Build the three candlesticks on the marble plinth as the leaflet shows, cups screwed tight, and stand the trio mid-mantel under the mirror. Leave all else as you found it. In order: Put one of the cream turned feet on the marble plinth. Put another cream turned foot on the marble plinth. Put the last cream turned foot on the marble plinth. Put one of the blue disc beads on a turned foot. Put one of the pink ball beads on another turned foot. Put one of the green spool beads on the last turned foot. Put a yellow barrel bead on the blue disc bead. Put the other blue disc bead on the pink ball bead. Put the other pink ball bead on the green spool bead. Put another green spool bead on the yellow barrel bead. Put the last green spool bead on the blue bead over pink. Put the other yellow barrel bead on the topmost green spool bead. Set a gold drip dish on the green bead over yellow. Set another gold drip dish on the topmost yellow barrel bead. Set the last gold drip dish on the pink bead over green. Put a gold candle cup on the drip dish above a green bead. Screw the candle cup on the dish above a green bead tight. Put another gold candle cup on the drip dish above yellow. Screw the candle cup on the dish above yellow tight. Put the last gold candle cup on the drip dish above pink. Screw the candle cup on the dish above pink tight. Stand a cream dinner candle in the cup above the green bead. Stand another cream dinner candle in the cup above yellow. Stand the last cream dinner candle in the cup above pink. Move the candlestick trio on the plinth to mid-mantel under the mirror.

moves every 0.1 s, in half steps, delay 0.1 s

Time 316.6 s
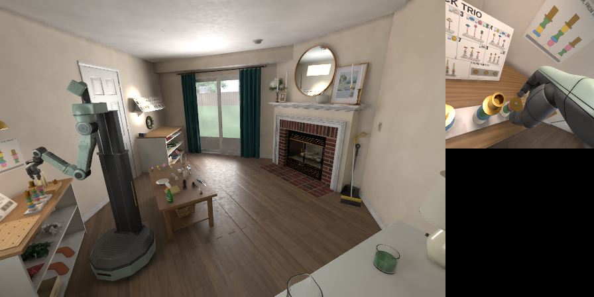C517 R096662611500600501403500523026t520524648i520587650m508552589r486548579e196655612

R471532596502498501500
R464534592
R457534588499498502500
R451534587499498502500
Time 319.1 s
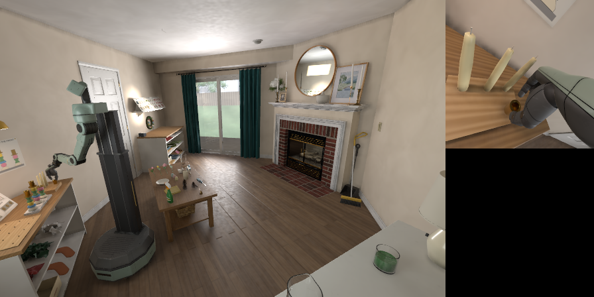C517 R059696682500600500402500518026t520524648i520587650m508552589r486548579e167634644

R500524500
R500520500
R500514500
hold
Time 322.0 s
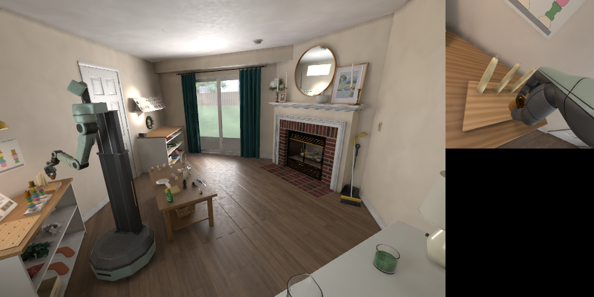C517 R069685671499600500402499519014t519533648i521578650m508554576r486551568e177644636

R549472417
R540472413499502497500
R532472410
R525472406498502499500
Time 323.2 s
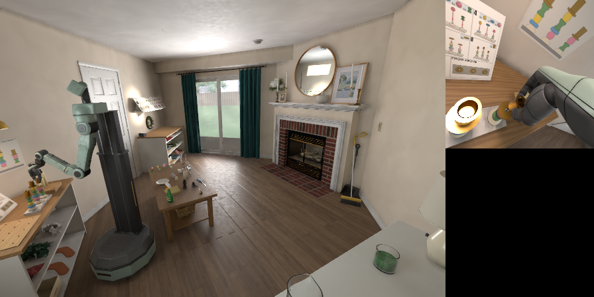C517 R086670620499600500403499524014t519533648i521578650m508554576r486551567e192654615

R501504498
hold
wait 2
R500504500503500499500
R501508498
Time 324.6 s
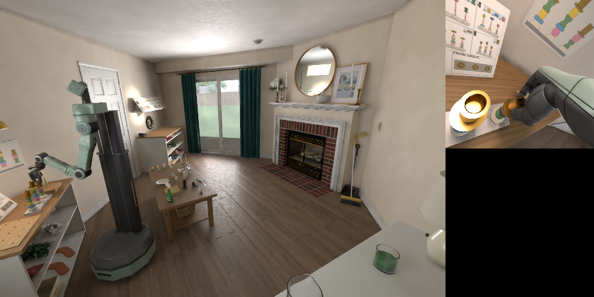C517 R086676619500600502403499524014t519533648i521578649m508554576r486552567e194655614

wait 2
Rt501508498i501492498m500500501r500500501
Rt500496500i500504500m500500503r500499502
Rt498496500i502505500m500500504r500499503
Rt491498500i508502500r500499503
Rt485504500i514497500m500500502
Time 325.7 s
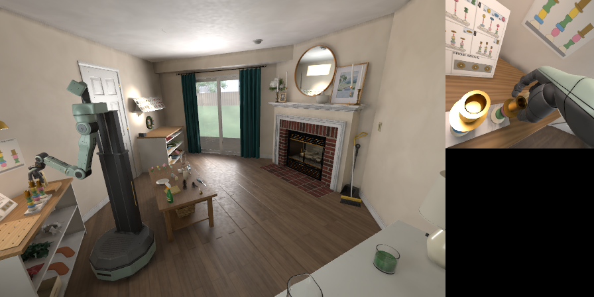C517 R086676619500600502403499524009t500536648i539574650m508553581r486550572e194655614

Rt513515498i492485495r500500501
Rt515509500i494490497m500500501
Rt515509499i494490496
Ri493490496
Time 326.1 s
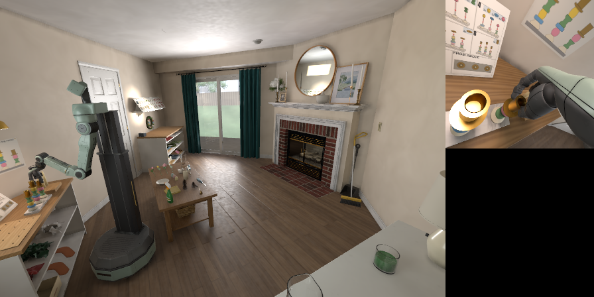C517 R086676620500600502403499524002t503541649i537569649m508553583r486550574e195655614

Rt515511497i493490495r500500501
Rt515512497i492489495
Rt516513496i493489495m500500501
Rt515515495i493487495
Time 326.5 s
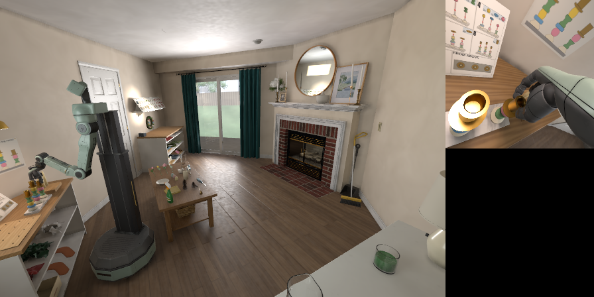C517 R086676620500600502403499524009t508536649i531573650m508553583r486550575e195655615

R501500498t514516495i495486495
hold
Rt504500500i498502500
Rt501497500i499505500
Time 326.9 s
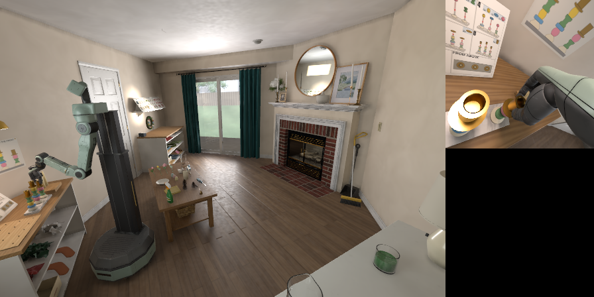C517 R086676620500600502403499524014t517532649i522576650m508553584r486550575e195655615

Rt500496499i500505499
Rt495498499i505502499
Rt488502500i512498500
Rt483507500i516493500
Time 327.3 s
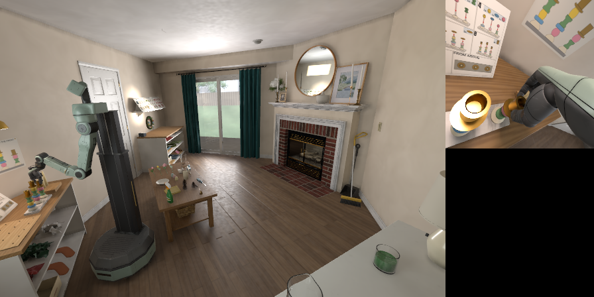C517 R086676619500600502403499524020t517529648i523581649m508553584r486550575e195655614

Rt486510500i514491500
Rt495510500i505491500
Rt505513499i496488498
Rt512515499i491485496
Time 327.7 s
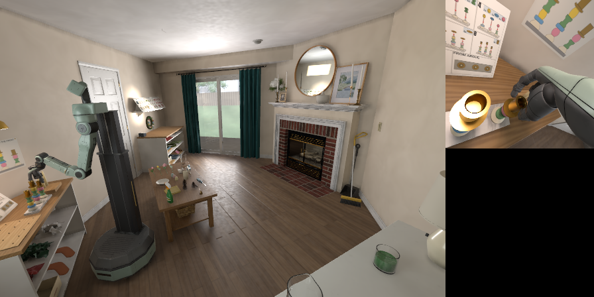C517 R086676619500600502403499524006t500538648i540572649m508553584r486550575e195655614

Rt515510499i493489496
Ri494490496
Rt515510499i494490496
Rt514511497i493490495
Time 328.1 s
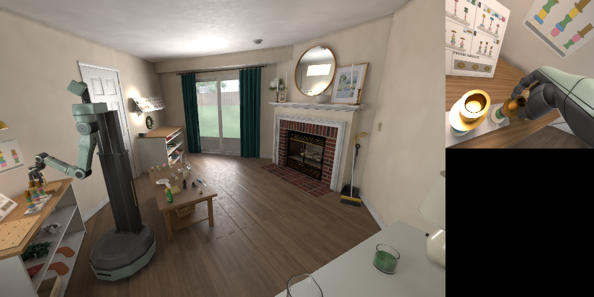C517 R086676620500600502403499524003t504539649i536569649m508553584r486550575e195655614

Rt514512497i492490495
Rt515513496i492489495
Rt515514496i493488495
Rt514516495i495487495
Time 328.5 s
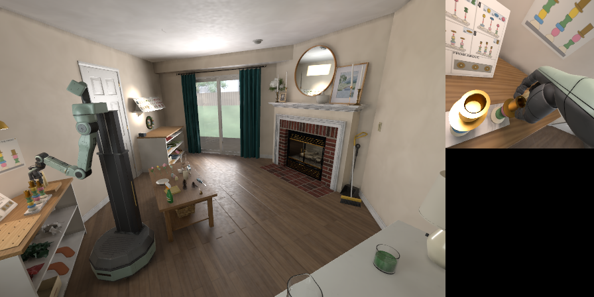C517 R086676620500600502403499524010t510535649i529574650m508553584r486550575e195655614

Rt512517495i496486495
Rt504500499i496501499
Rt502497499i499503500
Rt500496499i500505500
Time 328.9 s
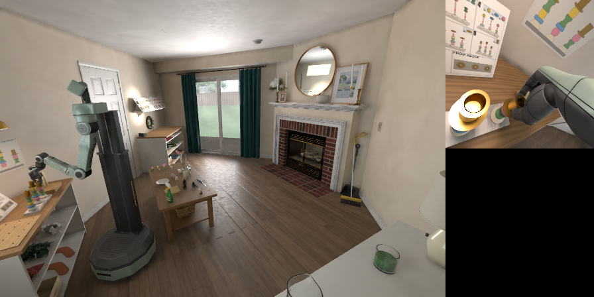C517 R086676620500600502403499524014t518532649i521578649m508553584r486550575e195655614

Rt497497500i503503500
Rt490500500i509500500
Rt484506500i515495500
Rt484510500i515491500
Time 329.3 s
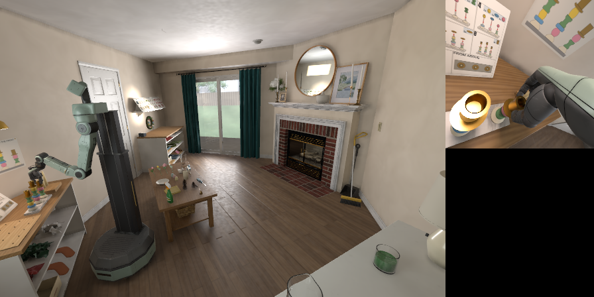C517 R086676619500600502403499524020t514528648i525582650m508553584r486550575e195655614

Rt491510500i509491500
Rt502511500i500489499
Rt510514499i493486496
Rt513515498i492485495
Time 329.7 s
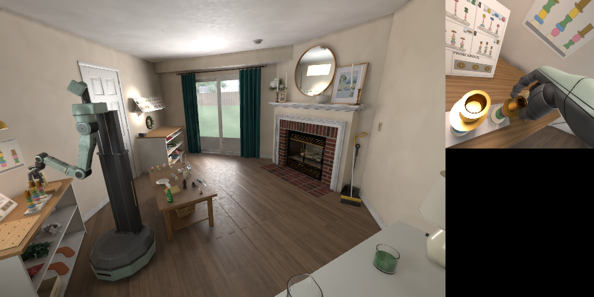C517 R086676619500600502403499524003t500540648i539570650m508553584r486550575e195655614

Rt514509499i493490496
Rt514509499
Rt515509498i493491495
Rt515511497i493490495
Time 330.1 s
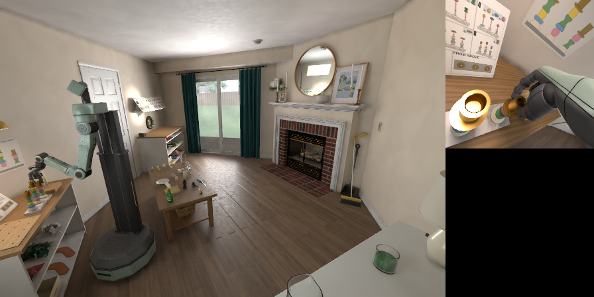C517 R086676620500600502403499524004t504539649i535570650m508553584r486550575e195655614

Rt515512497i492489495
Rt515514496i493488495
Rt515515496i494487495
Rt513516495i495486495
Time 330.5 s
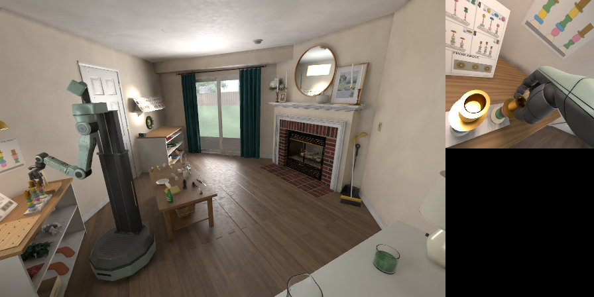C517 R086676620500600502403499524011t511534649i528575650m508553584r486550575e195655614

Rt511517495
Rt503499499i498502500
Rt501496500i500505500
Rt499496500i501505500
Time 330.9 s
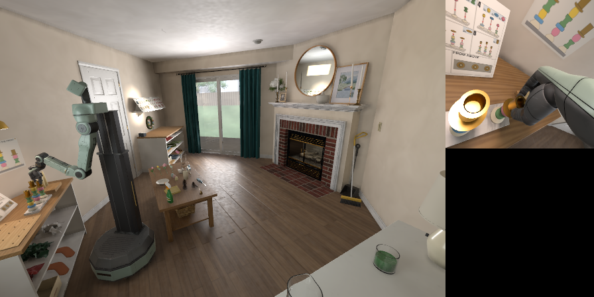C517 R086676620500600502403499524015t519532649i521577650m508553584r486550575e195655614

R500500500t493499500i506502500
Rt486503500i513497500
Rt483508500i516492500
Rt488510499i512491499
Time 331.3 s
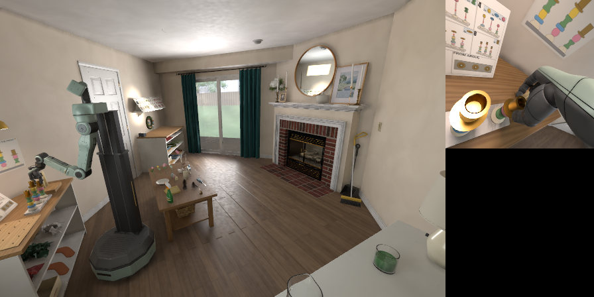C517 R086676619500600502403499524019t511529649i528581650m508553584r486550575e195655614

Rt497511500i503490499
Rt507513499i495488497
Rt513515499i492485496
Rt515510500i494490497
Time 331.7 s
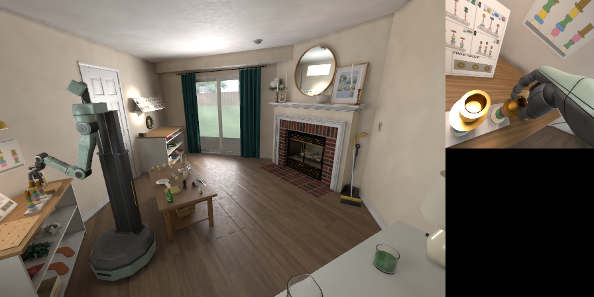C517 R086676620500600502403499524002t501540649i538569649m508553584r486550575e195655614

Rt514509499i494490496
Rt514510498i493490495
Rt514511497i492490495
Rt514512496i492490495
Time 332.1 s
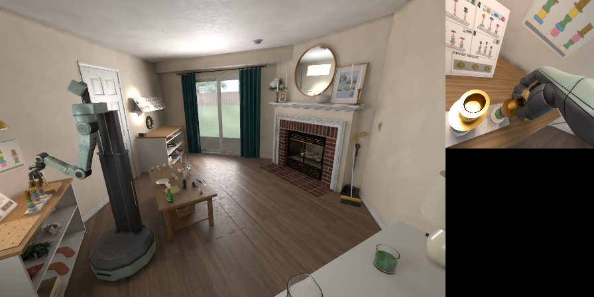C517 R086676620500600502403499524005t505538649i535570649m508553584r486550575e195655615

Rt515513496i493489495
Rt515515495i494488495
Rt514516495i495487495
Rt512517495i496486495
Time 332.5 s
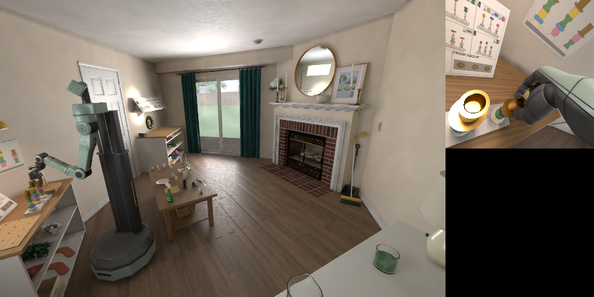C517 R086676620500600502403499524012t513533649i527575649m508553584r486550575e195655615

Rt504500500i497502500
Rt502497499i499504500
Rt500496499i500505500
Rt496498500i504503500
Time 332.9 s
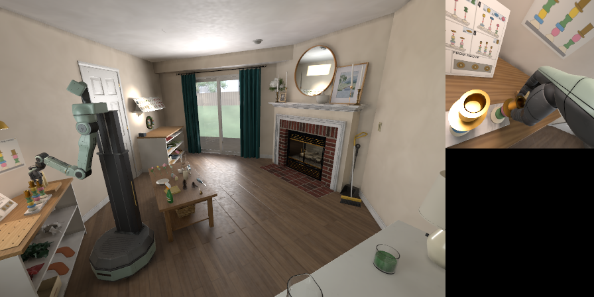C517 R086676620500600502403499524016t519531649i521579649m508553584r486550575e195655614

Rt489501500i511499500
Rt484507500i516494500
Rt484510500i514491500
Rt493510500i507491500
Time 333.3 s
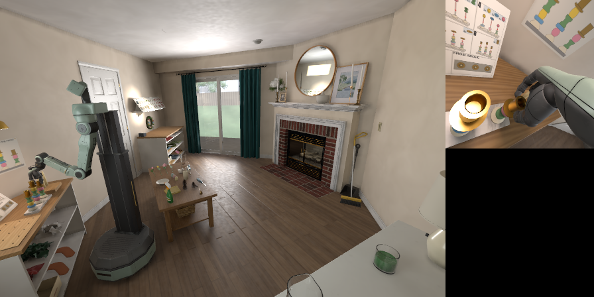C517 R086676619500600502403499524016t508531648i533579650m508553584r486550575e195655614

Rt504512499i498489498
Rt511514499i492485496
Rt513515498i492486495
Rt514509500i493490497
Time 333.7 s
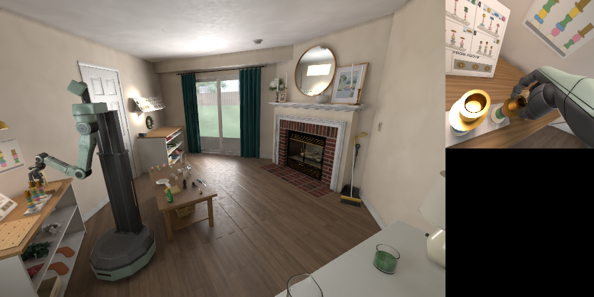C517 R086676620500600502403499524001t502541648i538568649m508553584r486550575e195655614

Rt514509499i493491496
Rt515510498i493490495
Rt515511497i493490495
Rt515512496i493489495
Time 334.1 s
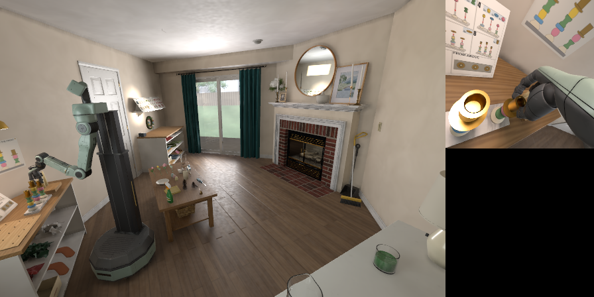C517 R086676620500600502403499524006t506537649i534571650m508553584r486550575e195655614

Rt515514496i493488495
Rt514515495i494487495
R501500498t512517495i495486495
Rt511518495
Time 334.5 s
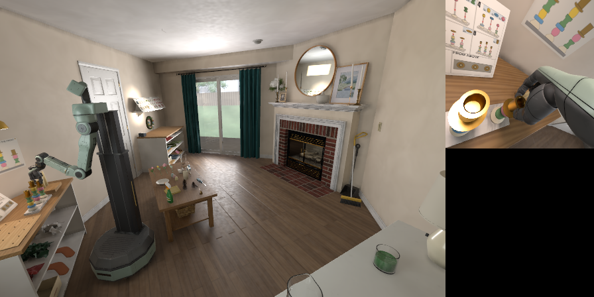C517 R086676620500600502403499524013t514533649i525576650m508553584r486550575e195655615

Rt503498500i498503500
Rt501496499i500506500
Rt498496500i502505500
Rt491499500i508501500
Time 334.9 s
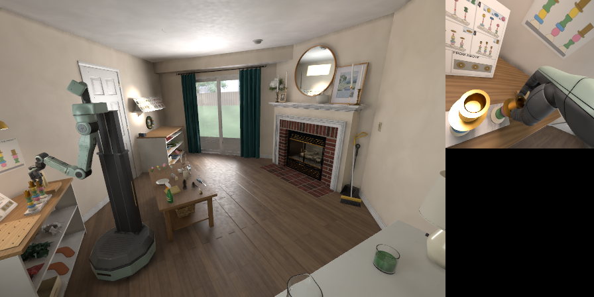C517 R086676620500600502403499524017t519530649i521580650m508553584r486550575e195655614

Rt485504500i514496500
Rt484509500i516491500
Rt489510500i510491500
Rt499511500i501490499
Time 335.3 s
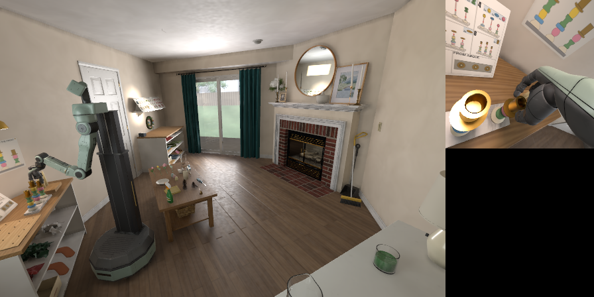C517 R086676619500600502403499524014t504532649i536577650m508553584r486550575e195655614

Rt509514499i494487497
Rt513515498i492485495
Rt514510499i494490496
Rt514509499
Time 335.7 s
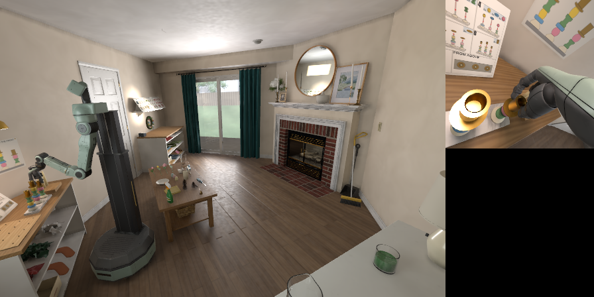C517 R086676620500600502403499524001t502541649i537568649m508553584r486550575e195655614

Rt515509498i493490495
Rt514511497i492490495
Rt515512497i492490495
Rt515513496i492489495
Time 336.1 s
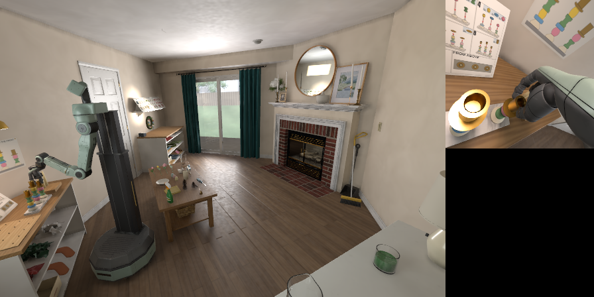C517 R086676620500600502403499524007t506537649i533572649m508553584r486550575e195655615

Rt515515495i494488495
Rt514516495i495486495
hold
Rt503499500i497502500
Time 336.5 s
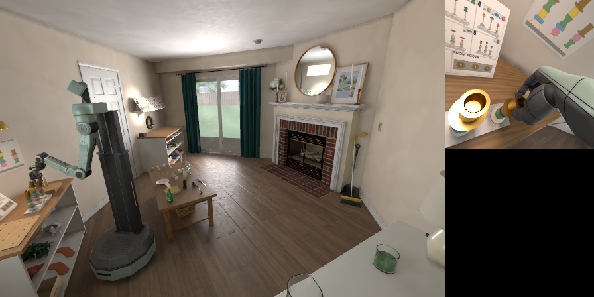C517 R086676620500600502403499524013t516533649i524576650m508553584r486550575e195655614

Rt501497499i499505500
Rt500496499i500505500
Rt495498500i505502500
Rt488502500i512498500
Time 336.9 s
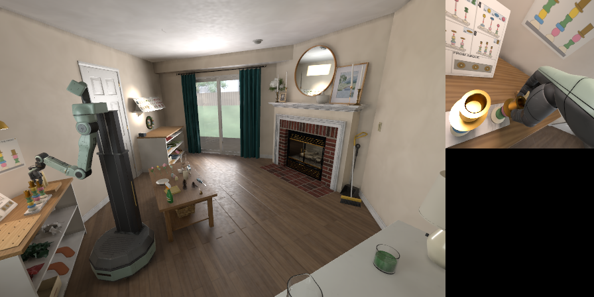C517 R086676619500600502403499524018t518530648i521581650m508553584r486550575e195655614

Rt483508500i516493500
Rt486510500i514491500
Rt495510500i505491499
Rt505512499i496488497
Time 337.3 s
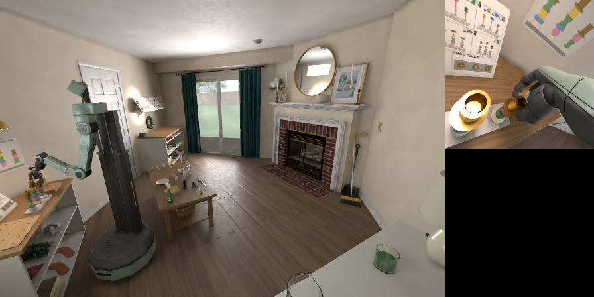C517 R086676619500600502403499524010t501535648i539575650m508553584r486550575e195655614

Rt512515499i491485496
Rt514510500i493489497
Rt514509500i494490497
Rt514510499i494490496
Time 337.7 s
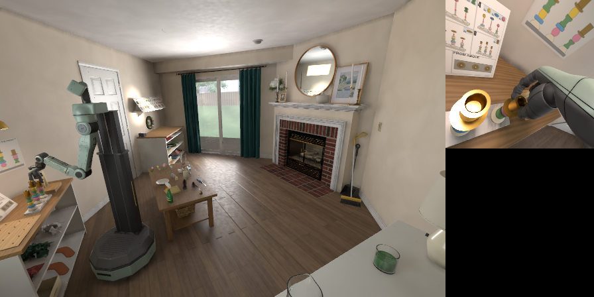C517 R086676619500600502403499524002t502540649i536569649m508553584r486550575e195655614

Rt514511497i493490495
Rt515512496i493490494
Rt515513496i493489495
Rt515514495i493488495
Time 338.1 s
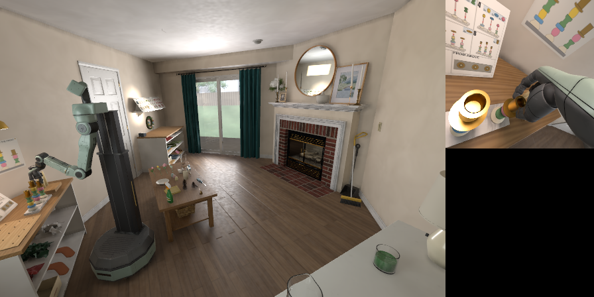C517 R086676620500600502403499524008t508536649i532573649m508553584r486550575e195655614

Rt514516495i494487495
Rt512517495i495486495
Rt504500500i496502500
Rt502498499i499504500
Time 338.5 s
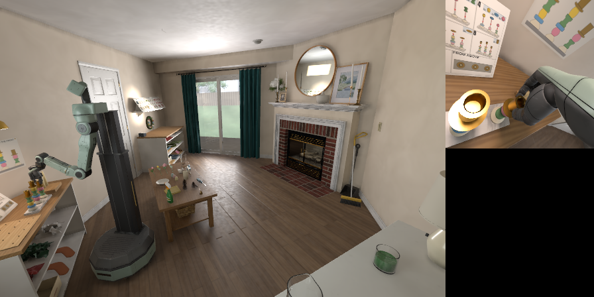C517 R086676620500600502403499524013t517533649i522577649m508553584r486550575e195655614

Rt501496499i501505500
Rt497497500i503503500
Rt490500500i509500500
Rt484506500i515495500
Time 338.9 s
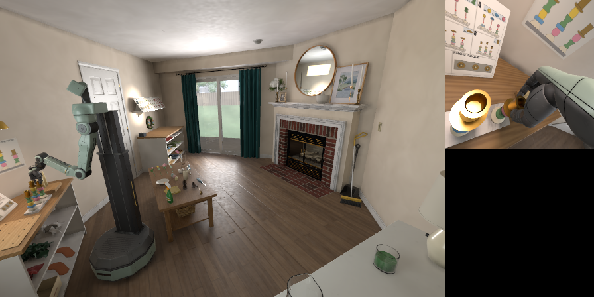C517 R086676619500600502403499524020t518529648i522582649m508553584r486550575e195655614

Rt484510500i515491500
Rt491510500i509491500
Rt502511500i500489499
Rt510514499i493486496
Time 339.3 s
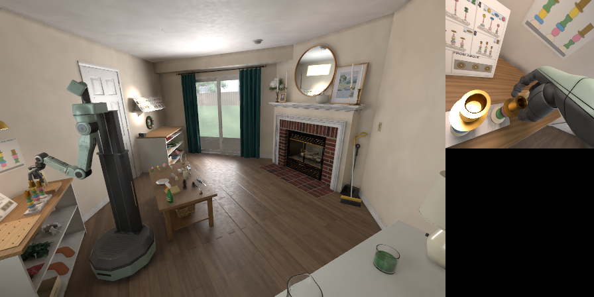C517 R086676619500600502403499524007t499537648i540574650m508553584r486550575e195655614

Rt513515498i491485495
Rt514509499i493490496
Rt515509499
Ri493490495
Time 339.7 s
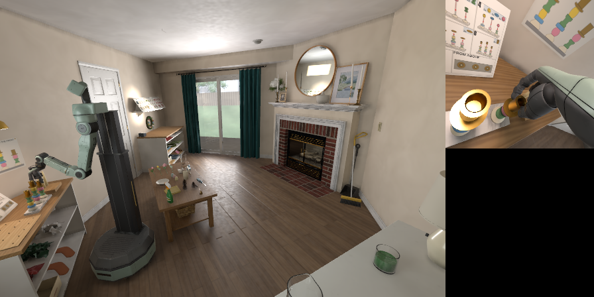C517 R086676619500600502403499524002t502540648i536569649m508553584r486550575e195655614

Rt515511497i493490495
Rt515512496i492489495
Rt515513496i492488495
Rt515515496
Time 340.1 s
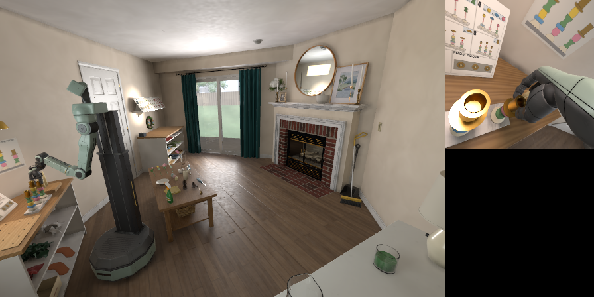C517 R086676620500600502403499524009t509535649i531574650m508553584r486550575e195655614

Rt513517495i496486495
hold
Rt503499499i497503500
Rt501496500i499505500
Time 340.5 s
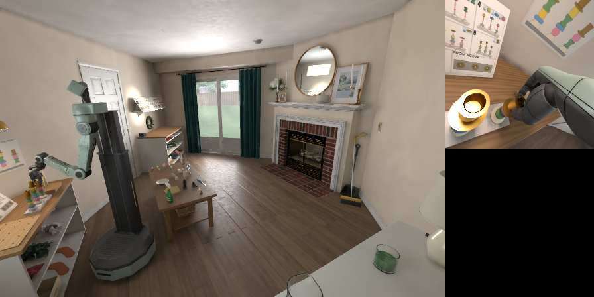C517 R086676620500600502403499524013t518533649i522577650m508553584r486550575e195655615

Rt500496500i501505500
R500500500t494499500i507502500
Rt486503500i513497500
Rt483508500i516492500
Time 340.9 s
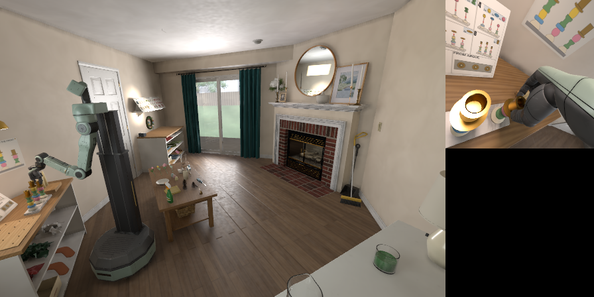C517 R086676619500600502403499524020t517529649i524582650m508553584r486550575e195655614

Rt487510499i511490499
Rt497511500i503490499
Rt507513499i495488497
Rt513515499i492486496
